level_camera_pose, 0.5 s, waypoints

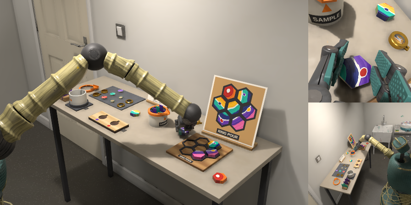R 127 868 1534, -9 68 72, 99 1 11, 49. Base. Camera 910, -1 43 90, 100 2 0
R532717633491568572599501511049 B500500500

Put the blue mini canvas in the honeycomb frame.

R532708630509568573599501488041
